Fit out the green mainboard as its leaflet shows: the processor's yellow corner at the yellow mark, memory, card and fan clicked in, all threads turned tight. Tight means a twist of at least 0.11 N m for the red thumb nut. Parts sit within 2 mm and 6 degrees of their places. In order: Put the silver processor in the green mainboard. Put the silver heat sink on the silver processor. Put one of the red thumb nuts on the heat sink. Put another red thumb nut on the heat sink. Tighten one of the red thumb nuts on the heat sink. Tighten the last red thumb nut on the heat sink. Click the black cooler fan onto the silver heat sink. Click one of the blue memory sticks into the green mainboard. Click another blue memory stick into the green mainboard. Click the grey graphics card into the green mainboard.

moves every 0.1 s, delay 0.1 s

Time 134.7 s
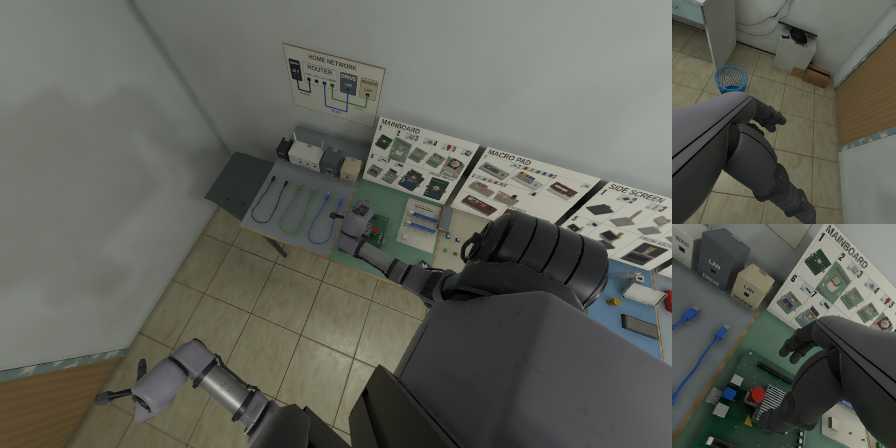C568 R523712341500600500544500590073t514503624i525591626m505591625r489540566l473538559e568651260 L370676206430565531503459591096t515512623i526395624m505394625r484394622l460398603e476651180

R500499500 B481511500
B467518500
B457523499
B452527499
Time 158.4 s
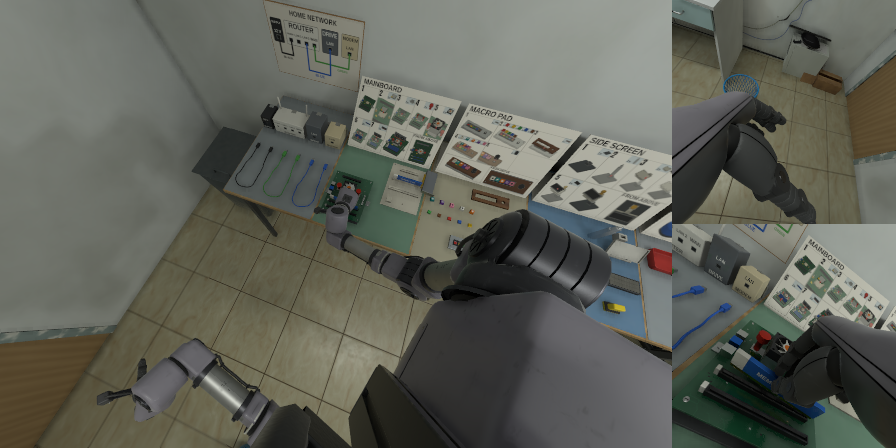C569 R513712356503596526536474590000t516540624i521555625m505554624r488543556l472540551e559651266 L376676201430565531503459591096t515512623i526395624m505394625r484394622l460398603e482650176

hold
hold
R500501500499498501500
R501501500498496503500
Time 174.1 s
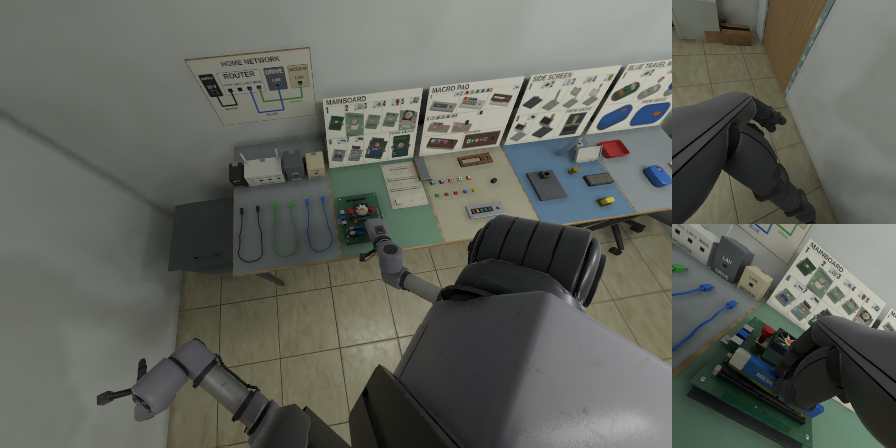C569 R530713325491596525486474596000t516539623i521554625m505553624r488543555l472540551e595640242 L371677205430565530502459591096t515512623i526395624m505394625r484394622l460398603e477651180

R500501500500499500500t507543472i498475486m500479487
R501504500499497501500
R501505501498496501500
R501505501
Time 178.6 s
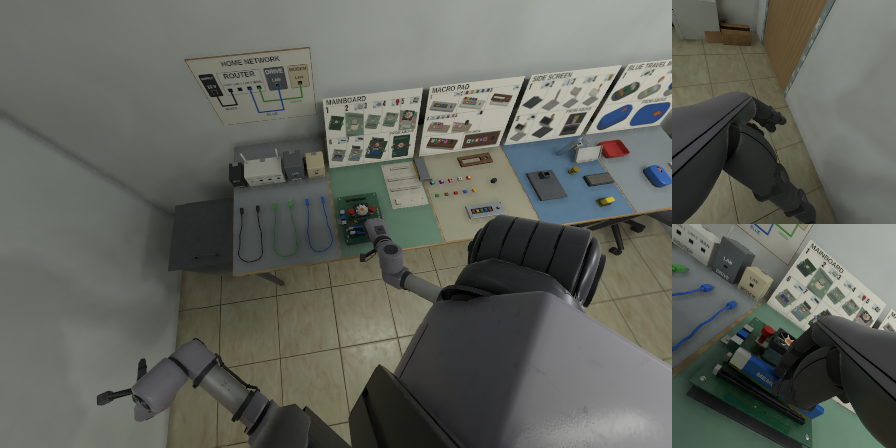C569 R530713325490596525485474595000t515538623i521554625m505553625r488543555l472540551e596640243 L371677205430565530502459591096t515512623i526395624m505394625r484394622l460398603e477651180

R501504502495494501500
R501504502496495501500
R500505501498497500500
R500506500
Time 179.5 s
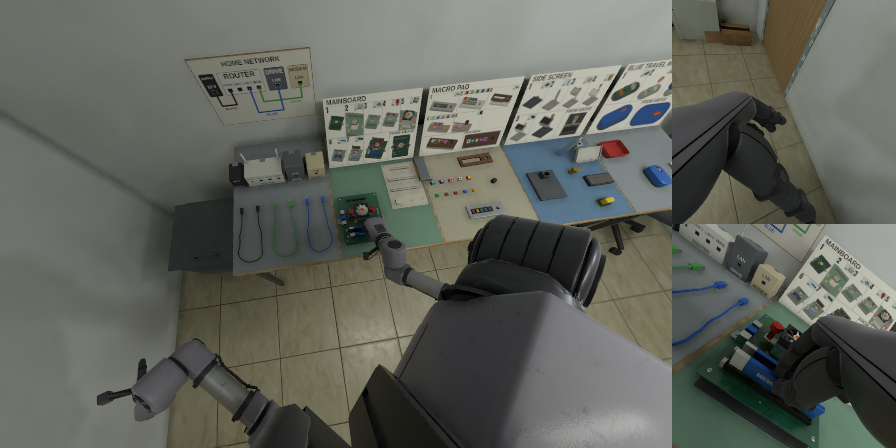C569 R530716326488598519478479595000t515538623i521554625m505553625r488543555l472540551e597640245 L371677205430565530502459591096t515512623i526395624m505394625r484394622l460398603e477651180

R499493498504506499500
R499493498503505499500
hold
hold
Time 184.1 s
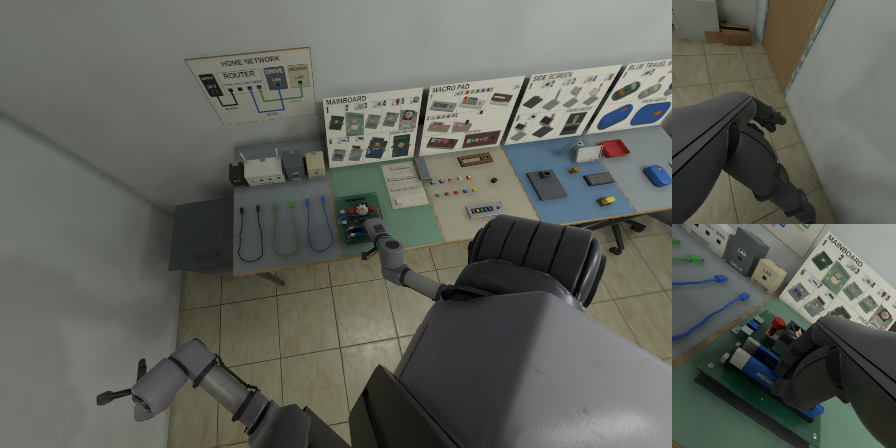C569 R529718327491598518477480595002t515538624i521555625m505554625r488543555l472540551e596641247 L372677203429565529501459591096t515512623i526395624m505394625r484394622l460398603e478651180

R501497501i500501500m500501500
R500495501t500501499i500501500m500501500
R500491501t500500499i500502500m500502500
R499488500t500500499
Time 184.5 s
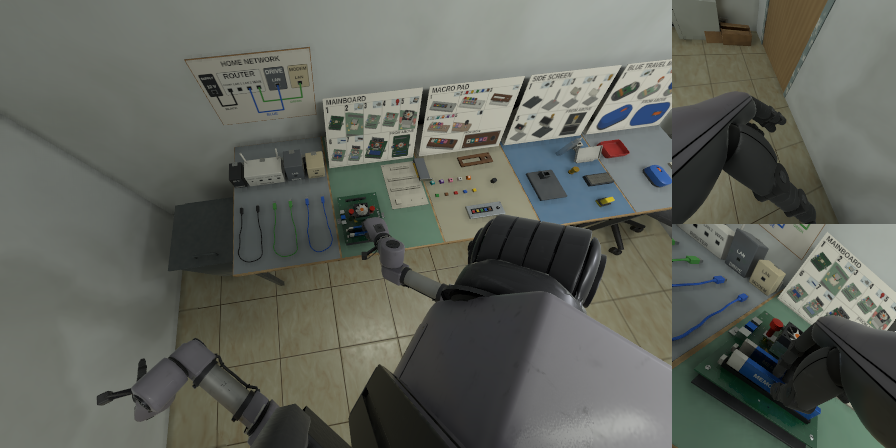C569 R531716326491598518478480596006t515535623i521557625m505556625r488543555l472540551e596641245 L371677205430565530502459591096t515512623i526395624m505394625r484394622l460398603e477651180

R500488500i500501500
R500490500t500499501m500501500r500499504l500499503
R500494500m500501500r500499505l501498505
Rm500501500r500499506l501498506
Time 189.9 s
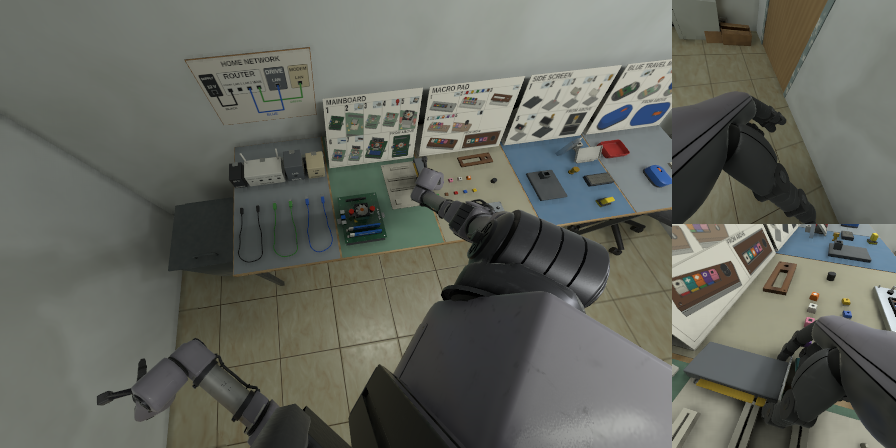C569 R605727395484587546599514509035t515512624i523579626m505544574r489540566l473537559e589635303 L371677205430565530502459591096t515512623i526395624m505394625r484394622l460398603e477651180

Rt500503500i500501500
Rt500504500i500495499
Rt501512499i499486498m500500498r500501498l500501498
Rt501520497i498477495m500500497r500500497l500500497
R500494500t501522496i498478495m500500497r500500497
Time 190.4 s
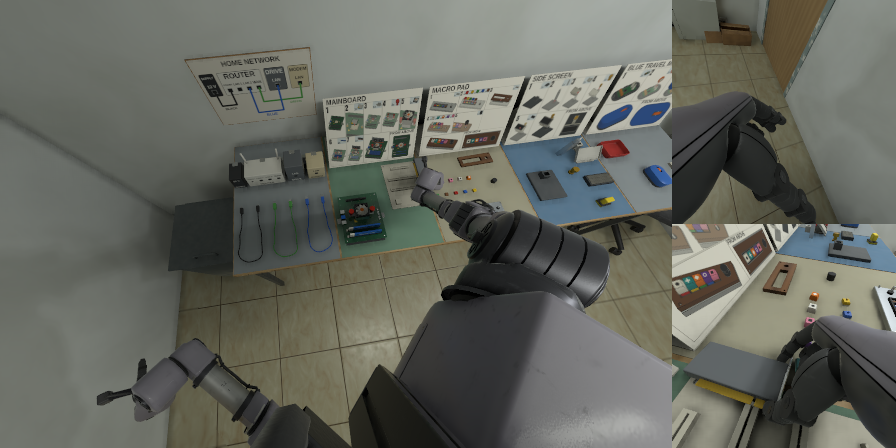C569 R605727395484587546599514509030t515514624i523575626m505544572r489540564l473538558e589635304 L371677205430565530502459591096t515512623i526395624m505394625r484394622l460398603e477651180

R501485500t502525495i498477494m500500497r500500497l500500498
R501475500t504525495m500500497r500500497l500500498
R500467500499501501500m500500497r500500497l500500498
R497458497496503503500i498476494m500500497r500500497l500500498
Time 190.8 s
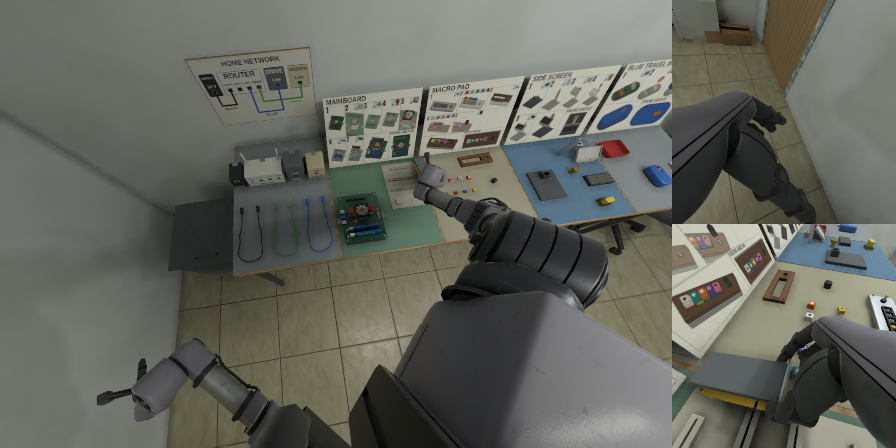C569 R606717395484587546599514508029t513515624i523575626m505544568r489540561l473538555e601629302 L371677205430565530502459591096t515512623i526395624m505394625r484394622l460398603e477651180

R493450492492506506500
R487455485487510509500m500500497r500501497l500501498
R482470478481514512500
R479484473478517515500t505523495i498476493m500500497l500501498
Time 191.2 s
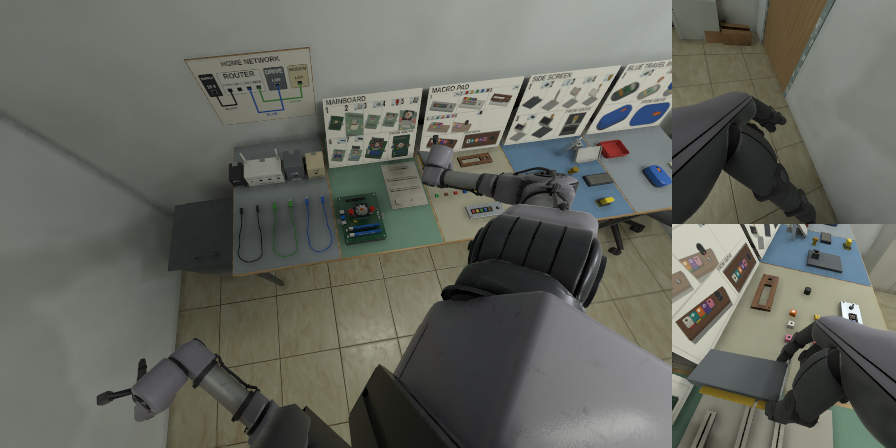C569 R601700388479592533596526491029t513515624i523575626m505544565r488541557l473538553e616604313 L371677205430565531502459591096t515512623i526395624m505394625r484394622l460398603e477651180

R479492472477518516500m500501498r500501499
R480495472477519516500
R480496472477519516500r500502499l500501499
R481497474478518515500
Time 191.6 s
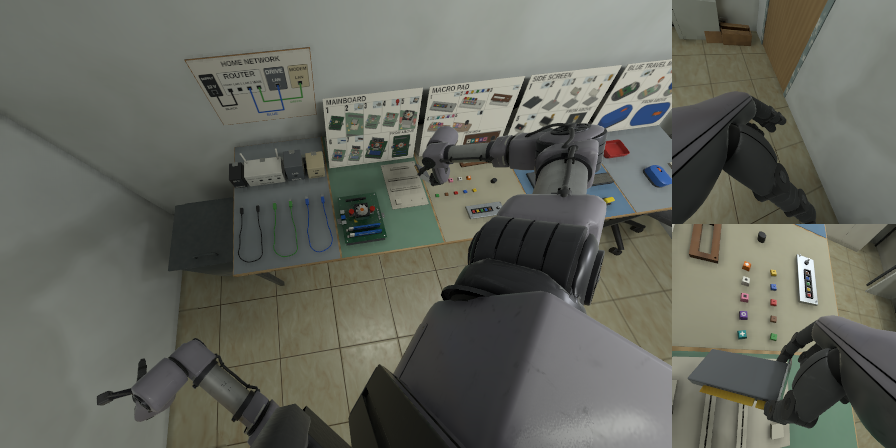C569 R591698375463592511581538456030t514515624i523575626m505545563r488542556l472539551e613589324 L371677205430565530502459591096t515512623i526395624m505394625r484394622l460398603e477651180

R480497473477518516500
R480497473477518516500
R480497472478519516500
R481498472479518516500
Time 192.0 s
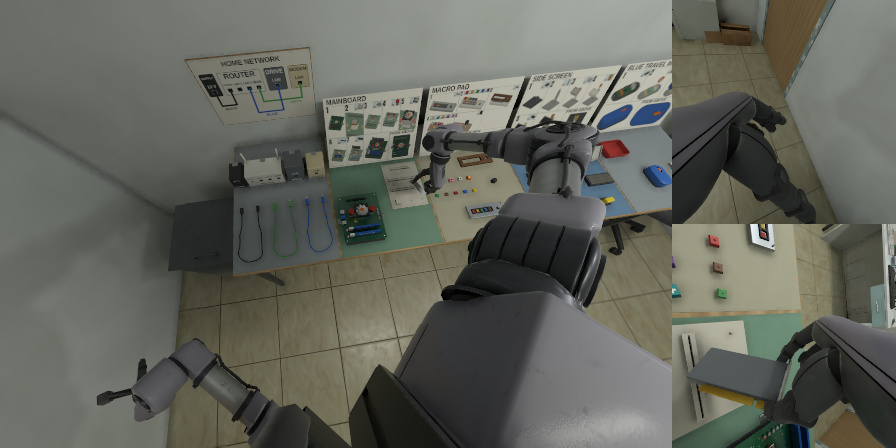C569 R583696364446584496560535428030t514515624i523575626m505545563r488543556l472540551e612592324 L371677205430565530502459591096t515512623i526395624m505394625r484394622l460398603e477651180

R480498472478518516500
R480498471477519517500
R481499471478518516500
R482499473480517514500
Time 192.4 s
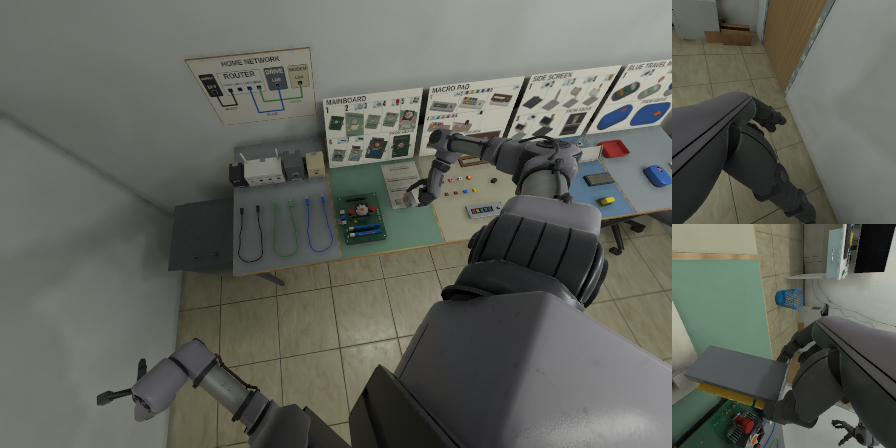C569 R573695350424564489527516405030t515515624i523575626m505545563r488543556l472540551e610603320 L371677205430565530502459591096t515512623i526395624m505394625r484394622l460398603e477651180

R483498475481516513500
R488502482487511510500
R495511491494505505500
R498513498498502502500
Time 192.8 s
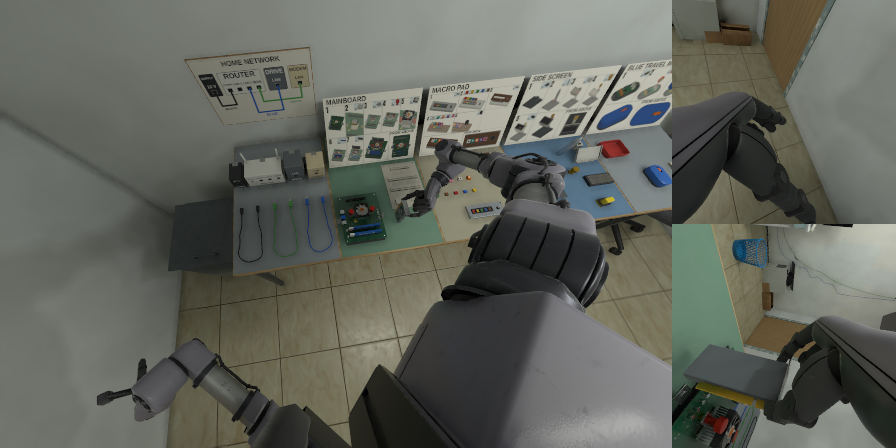C569 R568696342414551492509499400030t515515624i523575626m505545563r488543556l472540551e608611316 L371677205430565530502459591096t515512623i526395624m505394625r484394622l460398603e477651180

R499508500
hold
hold
hold
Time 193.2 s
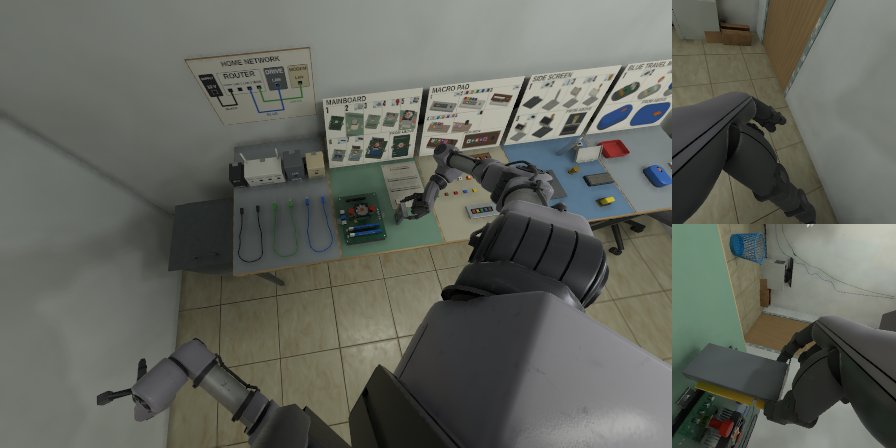C569 R567698342414550492508498400030t515515624i523575626m505545563r488543556l472540551e606614315 L371677205430565530502459591096t515512623i526395624m505394625r484394622l460398603e477651180

R500500500500502499500
R501501499500506499500
R503502498500511499500
R503504497500514499500
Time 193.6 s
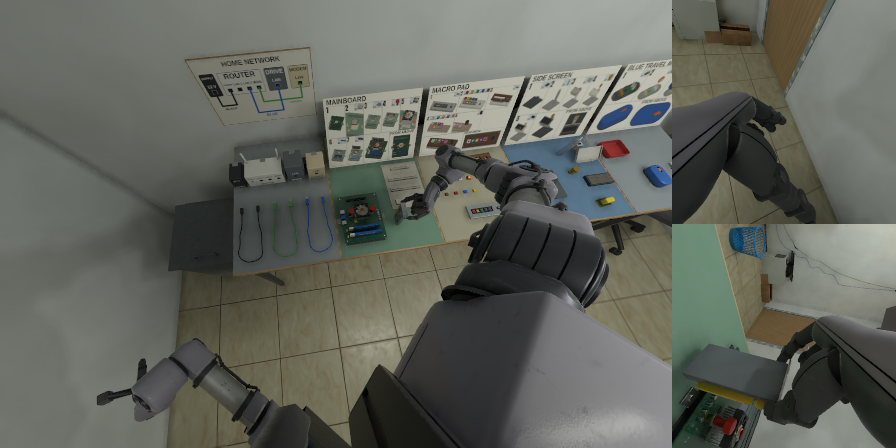C569 R568699342414551499500498400030t515515624i523575626m505545563r488543556l472540551e609612314 L371677205430565530502459591096t515512623i526395624m505394625r484394622l460398603e477651180

R503504497499514499500
R502503498499512499500
R501503499500509499500
R500504499500505500500
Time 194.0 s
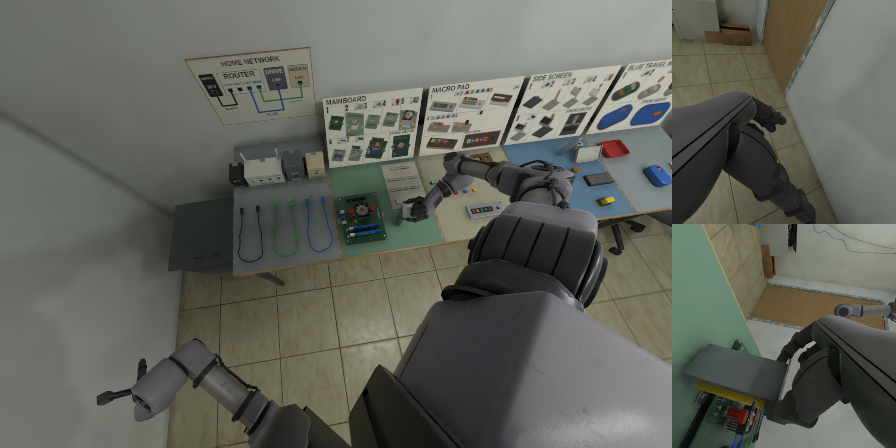C569 R568700342416553514482498402030t515515624i523575626m505545563r488543556l472540551e614609312 L371677205430565531502459591096t515512623i526395624m505394625r484394622l460398603e477651180

R500505499
R500505500500501500500
R500504500
R500500500500500500500
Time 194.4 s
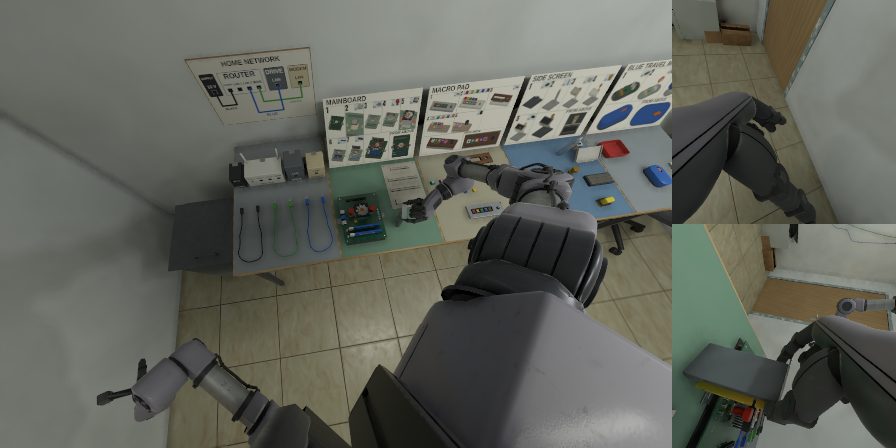C569 R568702342416552516480497402030t514515624i523575625m505545563r488543556l472540551e613610311 L371677205430565530502459591096t515512623i526395624m505394625r484394622l460398603e477651180

R500499500t506524496l500501500
hold
hold
hold
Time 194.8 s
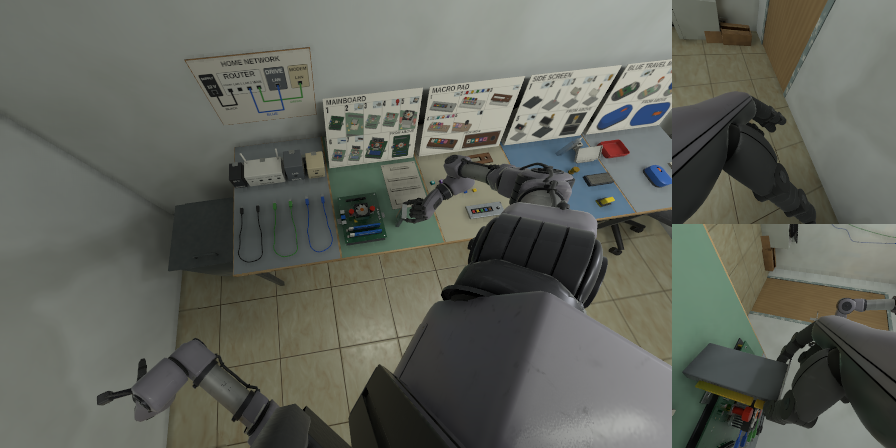C569 R568702342416552516480497402031t515514624i523575625m505545563r488543556l472541551e613610312 L371677205430565530502459591096t515512623i526395624m505394625r484394622l460398603e477651180

hold
Rt503521496i498480495
Rt501509499i499492499
Rt500499500i500501500
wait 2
Rt501499500i500500499
Rt501498500i500501500
Rt501494500i501506500m500499502r500499502l500499502
Rt500492500i501508500m500499506r500498506l501498505
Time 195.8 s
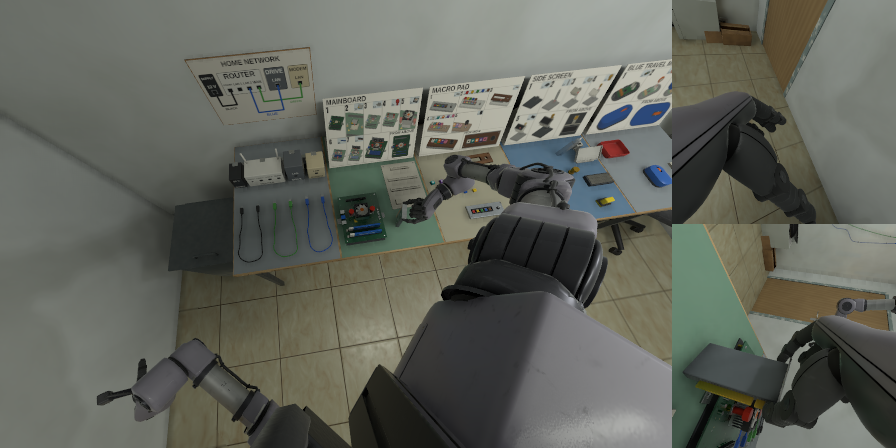C569 R568702342416552516480497402036t515511624i523579625m505545563r488543556l472540551e613610312 L371677205430565530502459591096t515512623i526395624m505394625r484394622l460398603e477651180

Rt500493500r500497507l501497505
Ri500503500m500500506r500498506l500498505
Rt500501500m500500506r500499504l500499504
R501500500t500503500r500500503
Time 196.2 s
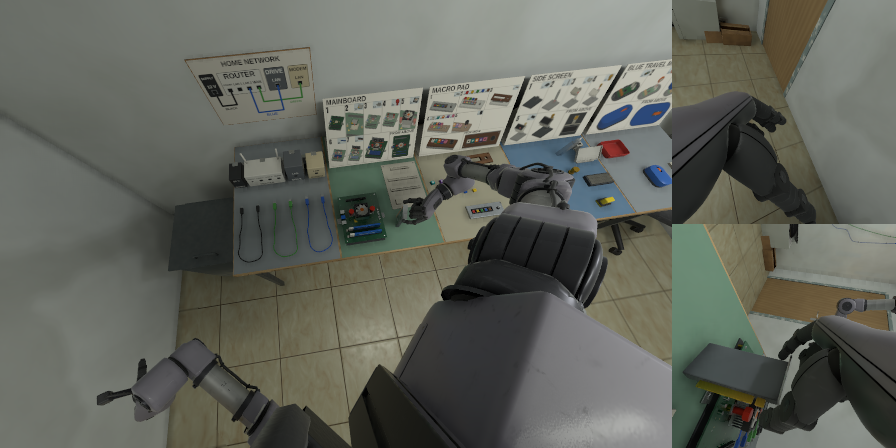C569 R568702342416552516480497402045t515504624i524585625m505544571r489540564l473537558e613610312 L371677205430565530502459591096t515512623i526395624m505394625r484394622l460398603e477651180

R507499501
R514496502t500502500m500500501l500500501
R513491502
R507487501
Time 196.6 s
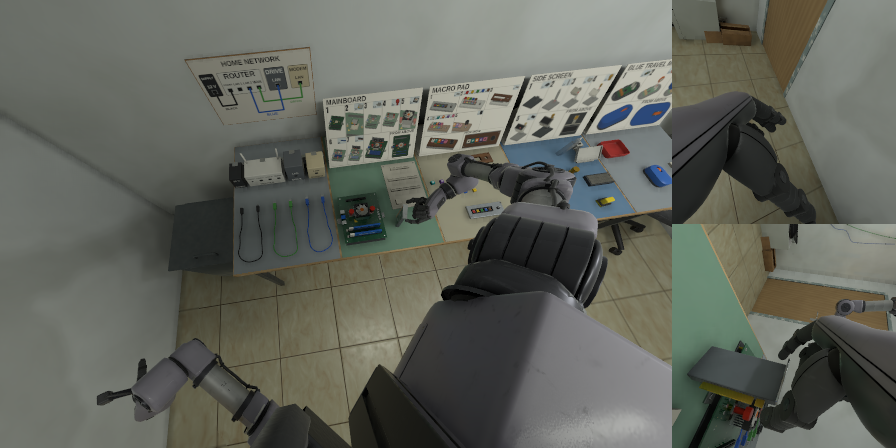C569 R573700342416552516480497402042t515507624i524585625m505544574r489540566l473537559e614608312 L371677205430565530502459591096t515512623i526395624m505394625r484394622l460398603e477651180

R502490500
hold
hold
R500500500
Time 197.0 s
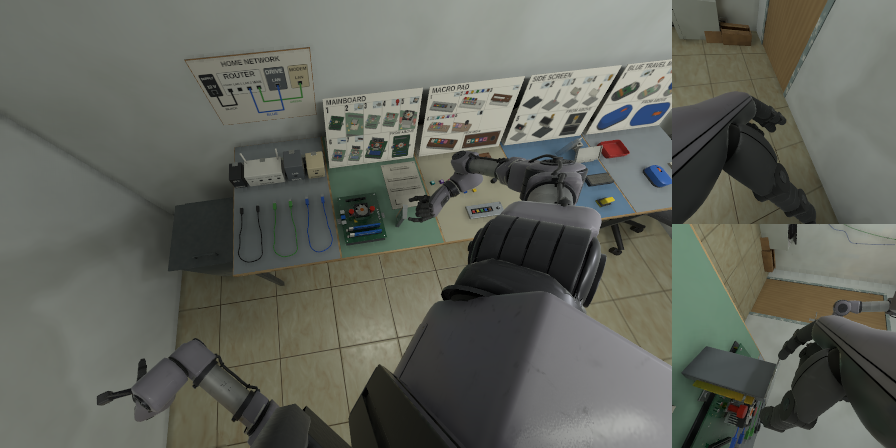C569 R573697342416552516480497402042t515507624i524585625m505544574r489540566l473537559e615605313 L371677205430565530502459591096t515512623i526395624m505394625r484394622l460398603e477651180

Rt500499501i500502501m500500503
Rt500494501i501508501m500503518
Rt500487500i501513500m500518538
Rt500484498i501513499m500550545
Rt500487498i501512498m500553532
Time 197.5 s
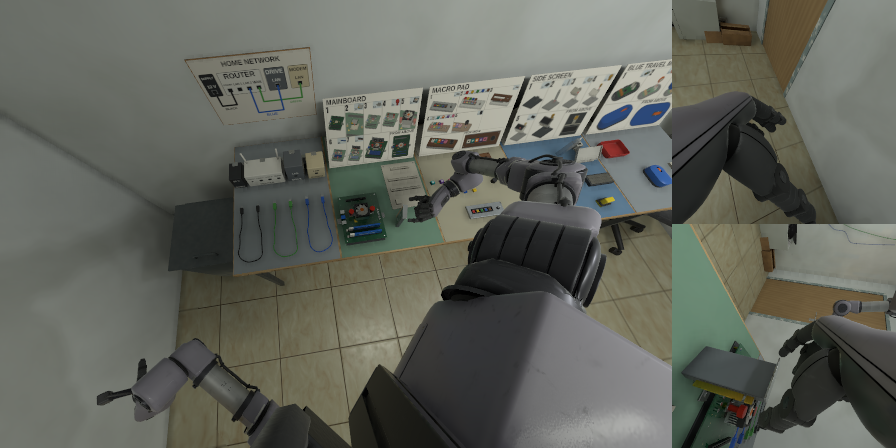C569 R573697342416552516480497402061t515498625i525596626m505552605r489540566l473537559e615605313 L371677205430565530502459591096t515512623i526395624m505394625r484394622l460398603e477651180

Rm500539511
Rm500520500
hold
R501500500t500501500i500496501m500499500
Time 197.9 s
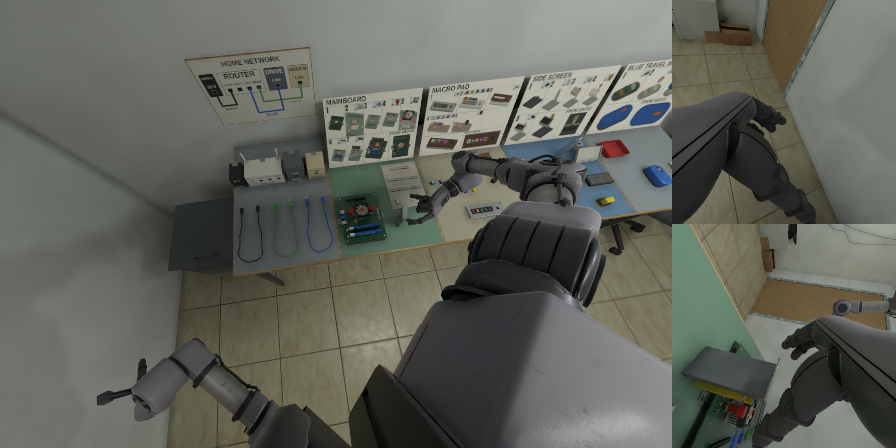C569 R573697342416552516480497402096t515488623i526605624m505601626r489540566l473537559e615605313 L371677205430565530502459591096t515512623i526395624m505394625r484394622l460398603e477651180

R510503494502495499500t500504501i499493501m500492500
R522508487503489497500t500507501i499490501m500489500
R535512479505482495500t500509501i499490500m500489500
R544515474506478494500t500510501i499490500m500489500
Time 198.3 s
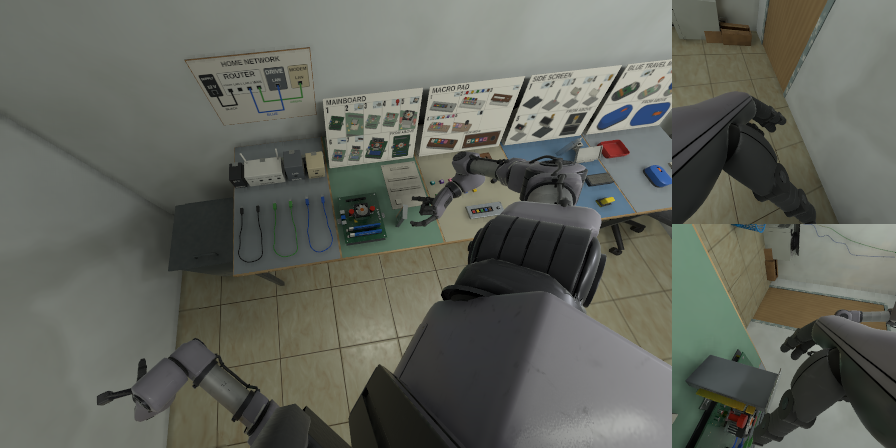C569 R578699339416554511488500401090t515492624i525597626m505597625r489540566l473537559e615605313 L371677205430565530502459591096t515512623i526395624m505394625r484394622l460398603e477651180

R549516472507475494500t500511500i499490500m500489500
R551517470507473494500t500511500i499490500m500489500
R550515471506471496500t500511500i499489500m500490500
R552513471505469498500t500510500i499489500m500489500
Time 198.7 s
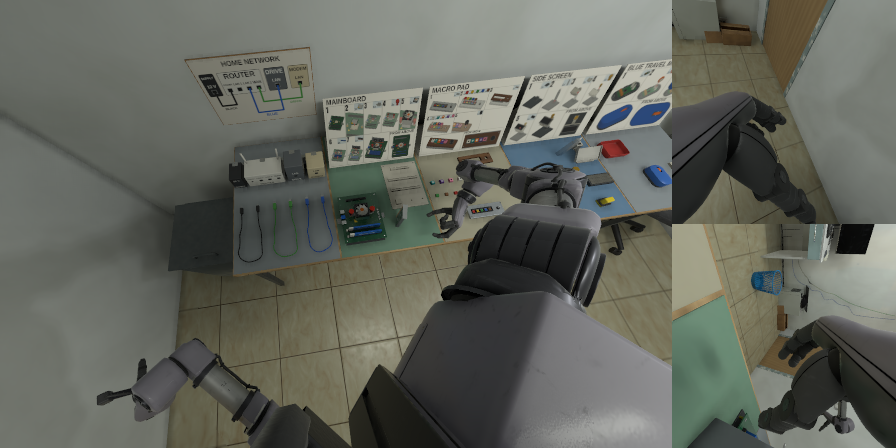C569 R598706326421560487523510403063t515505625i524584626m505583625r489540566l473537559e617607309 L371677205430565530502459591096t515512623i526395624m505394625r484394622l460398603e477651180

R552509472503468500500t500510500i499489500m500490500
R550506473501467501500t500510500i500495500m500495500
R547504476499467502500t500506500m500499500
R545502478497467504500t500504499i500495499m500496499l500500499
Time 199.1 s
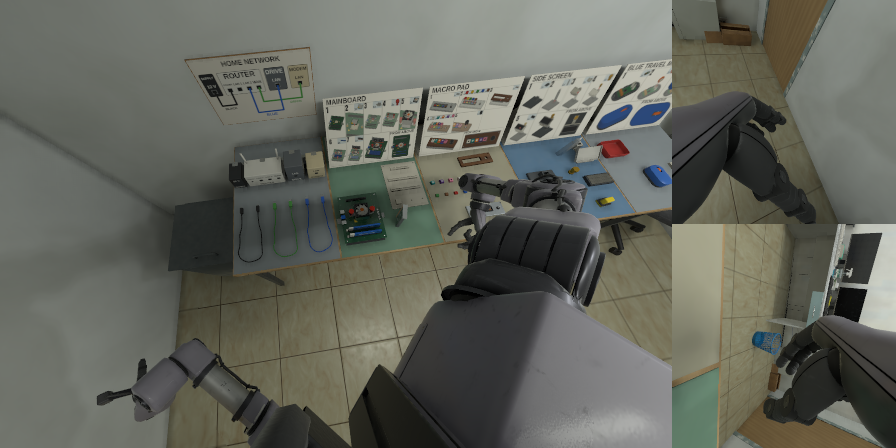C569 R623710312437561452569515429037t515519625i523572626m505571625r489540566l473537559e618612303 L371677205430565530502459591096t515512623i526395624m505394625r484394622l460398603e477651180

R541499481495468505500t500499500i500498500m500499500l500501500
R539497482494469506500t500502500m500499500
R537496484492469507500t500504500i500499500m500499500
R534495486489470507500t501513497i499494498m500494498r500500498l500500498
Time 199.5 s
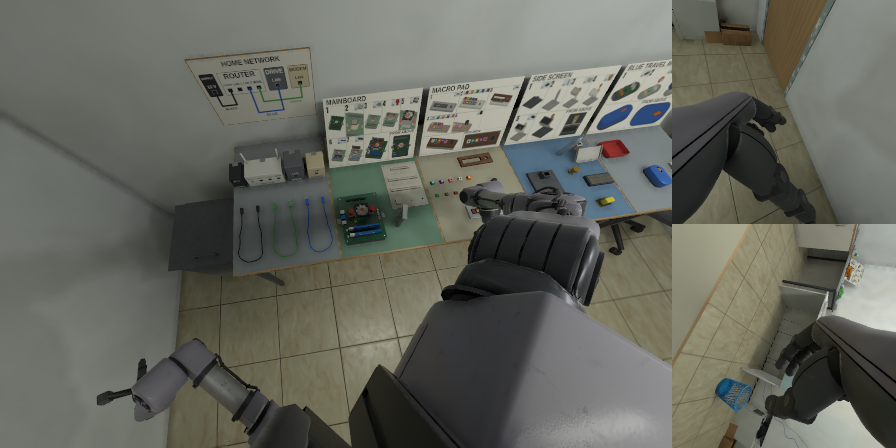C569 R642709302462551423592518466033t515521624i522570626m505569625r489540566l473538559e620614297 L371677205430565530502459591096t515512623i526395624m505394625r484394622l460398603e477651180

R532494488487470508500t500502500i500500499m500500501r500500501l500499500
R528493490486471508500i500502501m500502501r500500501
R526492492484472508500
R523492494482473508500
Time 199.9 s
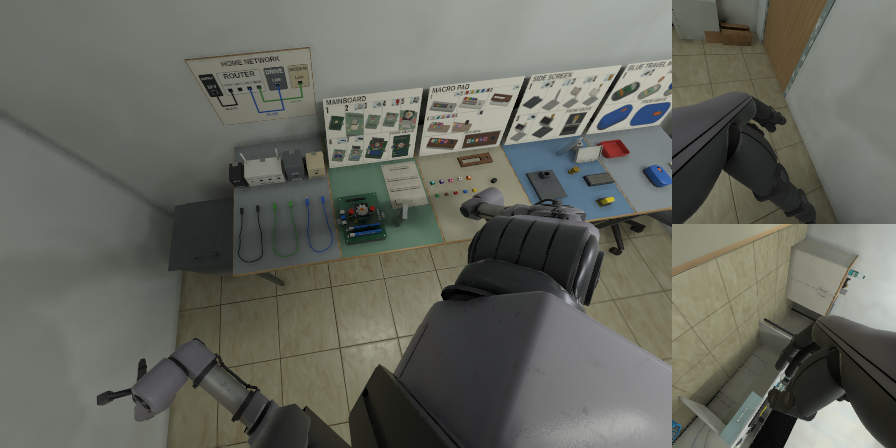C569 R656705297495531405596526503029t515525624i522569625m505569626r489540566l473537559e620618291 L371677205430565530502459591096t515512623i526395624m505394625r484394622l460398603e477651180

R520492495481474508500
R517492497480475507500
R514491498479476507500
R510492499478478507500
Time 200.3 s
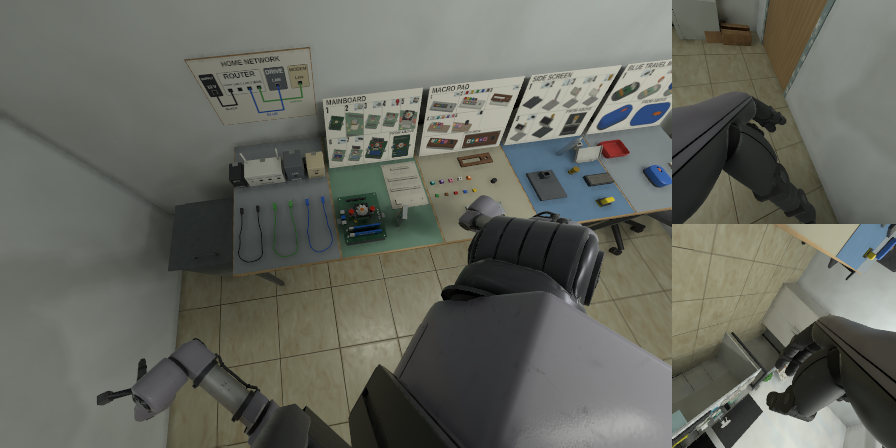C569 R666700295529504404586542528030t515524624i522569626m505569626r489540566l473537559e619621285 L371677205430565530502459591096t515512623i526395624m505394625r484394622l460398603e477651180

R508493501477478506500
R506494503476478506500
R502495504475480505500
R500495505474480504500
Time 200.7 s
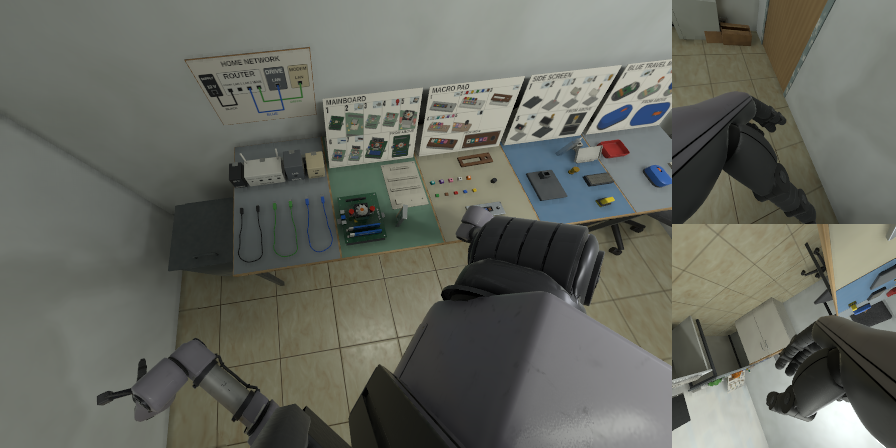C569 R670697296556481419572559536030t515524624i522569626m505569626r489540566l473537559e618624280 L371677205430565530502459591096t515512623i526395624m505394625r484394622l460398603e477651180

R496496506473481504500
R493497507473482504500
R489499509473483503500
R487500509472483501500
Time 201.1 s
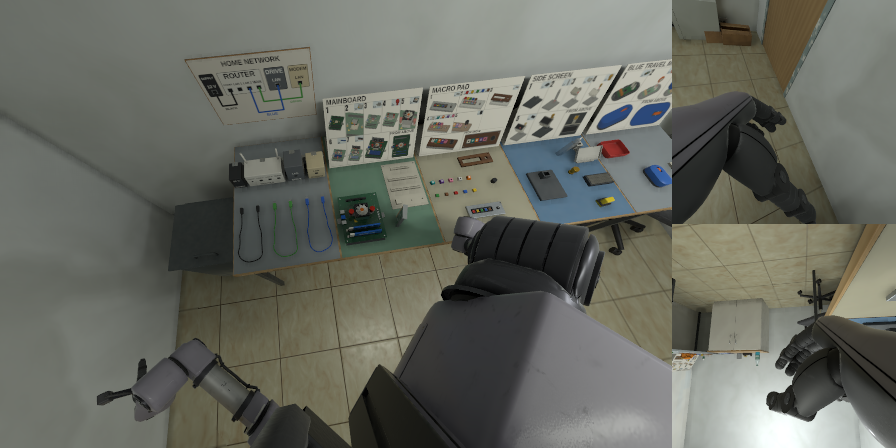C569 R670694300577459450558576528030t515524624i522569626m505569626r489540566l473537559e616627274 L371677205430565530502459591096t515512623i526395624m505394625r484394622l460398603e477651180

R484501509471483500500
R481502509471483500500
R478504510472484500500
R476505510471485499500
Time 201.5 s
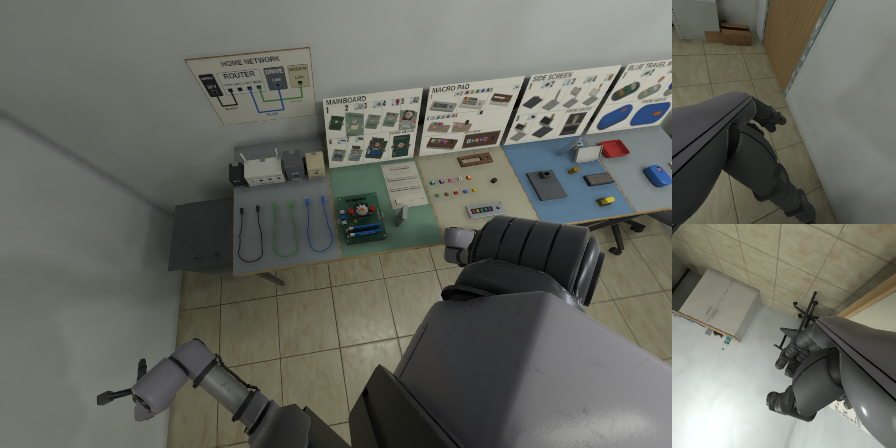C569 R663694306585448491552585507030t515524624i522569626m505569626r489540566l473537559e613631268 L371677205430565530502459591096t515512623i526395624m505394625r484394622l460398603e477651180

R473506510471485497500
R470507511471484496500
R466508511471485496500
R464509510472485495500
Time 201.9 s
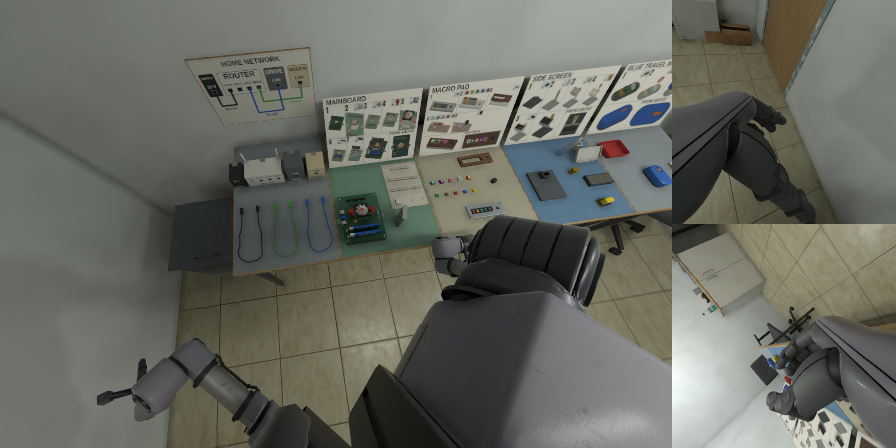C569 R651697312581451533556581483030t515524624i522569626m505569626r489540566l473537559e609635262 L371677205430565530502459591096t515512623i526395624m505394625r484394622l460398603e477651180

R461510510472485494500
R459511508472485493500
R455511508472485492500
R454512508472485492500
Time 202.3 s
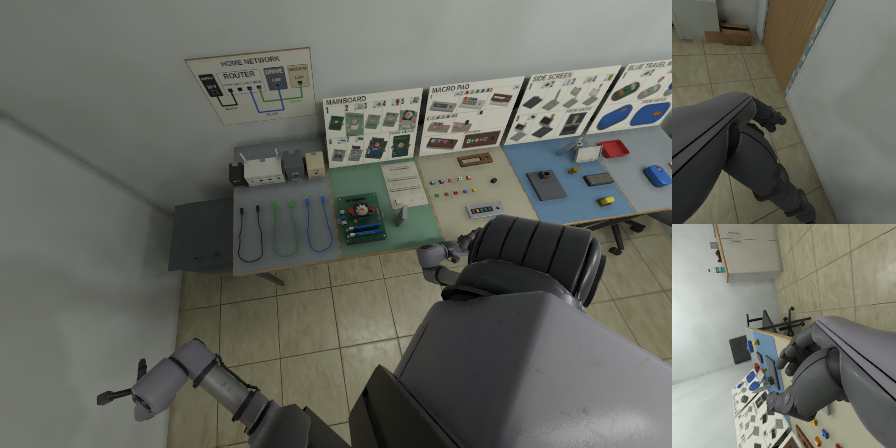C569 R631702318564470571570562464030t515524624i522569626m505569626r489540566l473537559e601640256 L371677205430565530502459591096t515512623i526395624m505394625r484394622l460398603e477651180

R451512508472484491500
R449512507473484490500
R445513506473484490500
R443513505474484490500
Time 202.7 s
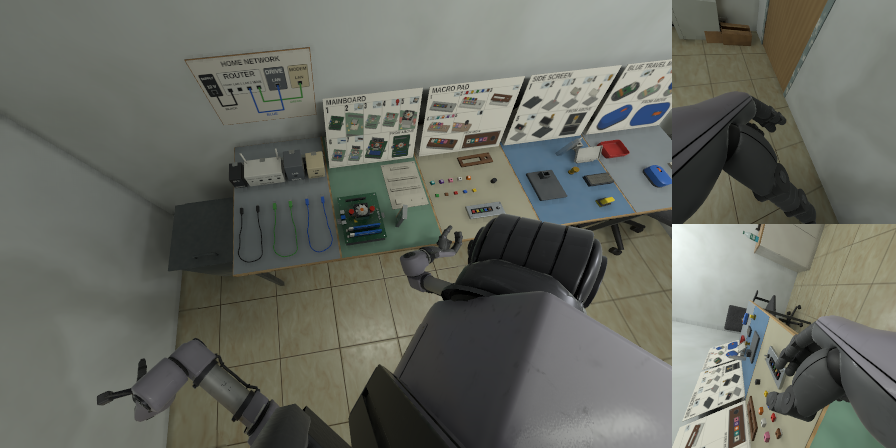C569 R609709322542496590585536462030t515524624i522569626m505569626r489540566l473537559e593643251 L371677205430565530502459591096t515512623i526395624m505394625r484394622l460398603e477651180

R442513504474483490500
R442513504475484491500
R444512503477485492500
R447511503479486493500
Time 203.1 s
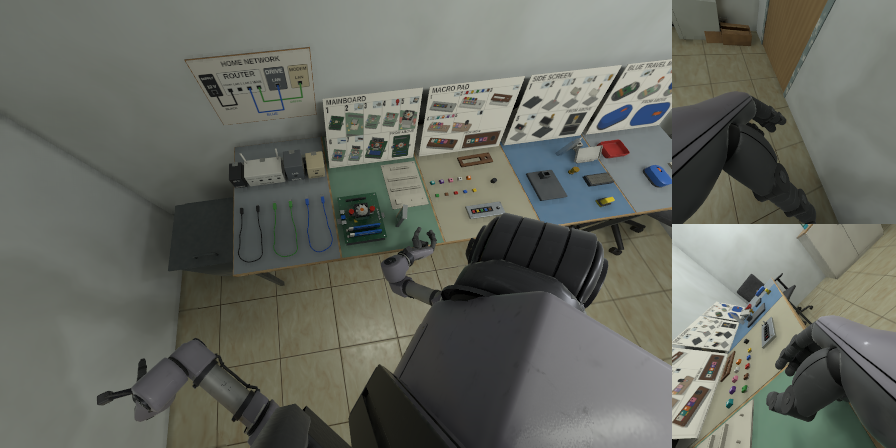C569 R586715324524524594595514472030t515524624i522569626m505569626r489540566l473537559e586646248 L371677205430565530502459591096t515512623i526395624m505394625r484394622l460398603e477651180

R458510503483489495500
R473507502489493497500
R486503501494496498500
R495501500
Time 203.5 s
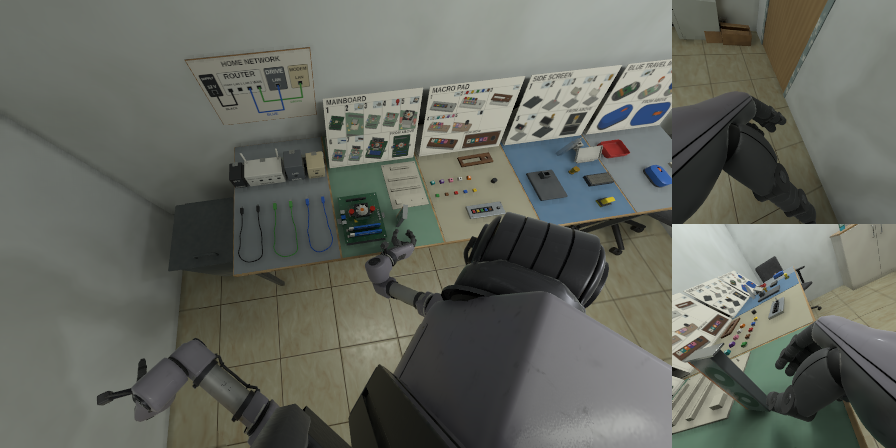C569 R566720325512546588599501486030t515524624i522569626m505569626r489540566l473537559e577648246 L371677205430565530502459591096t515512623i526395624m505394625r484394622l460398603e477651180

hold
hold
R501492508500501500500
R502485516500502500500
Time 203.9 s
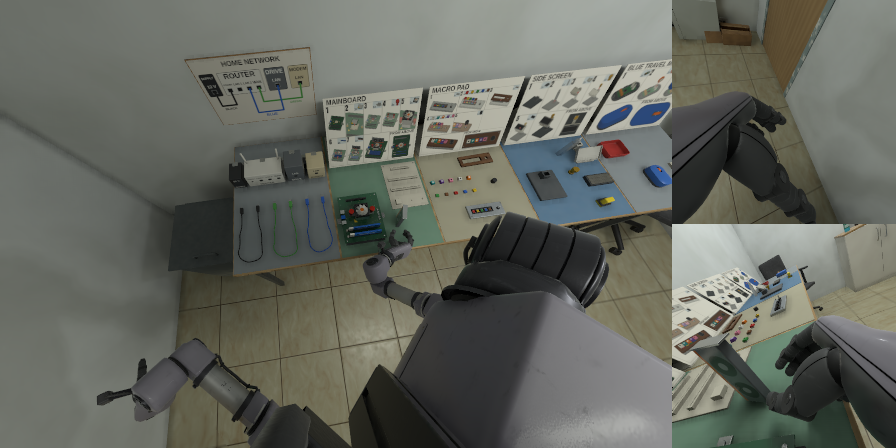C569 R566720325512547587599500487030t515524624i522569626m505569626r489540566l473537559e578648246 L371677205430565530502459591096t515512623i526395624m505394625r484394622l460398603e477651180

R502485520500502500500
R502491519500502500500
R502495517
R502498514
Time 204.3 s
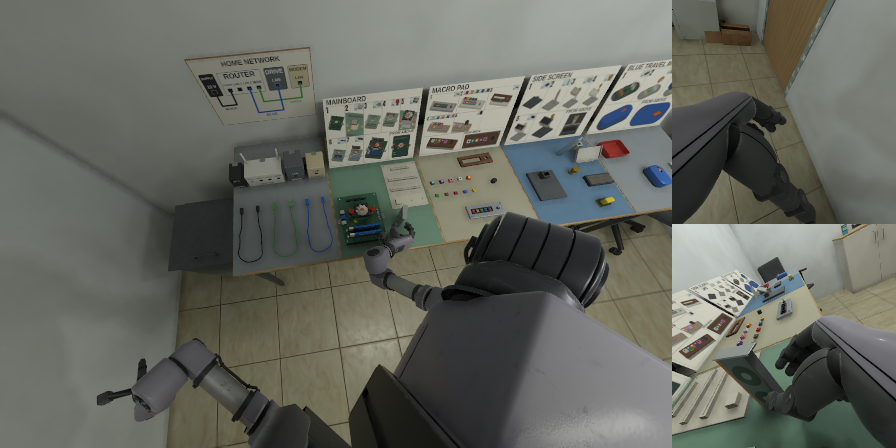C569 R567715333514547587599500484030t515524624i522569626m505569626r489540566l473537559e579648250 L371677205430565530502459591096t515512623i526395624m505394625r484394622l460398603e477651180

R501500508
hold
R500500500
hold
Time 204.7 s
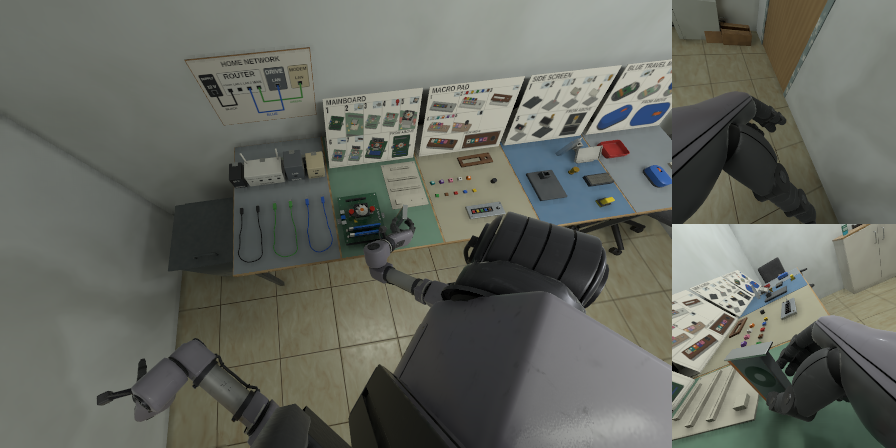C569 R567714337514547587599500484030t515524624i522569626m505569626r489540566l473537559e579649253 L371677205430565530502459591096t515512623i526395624m505394625r484394622l460398603e477651180

Rt500502500i500496500m500498500
Rt500505500i499493500m500494500
Ri499493499
Rt500505500i499492499m500494499
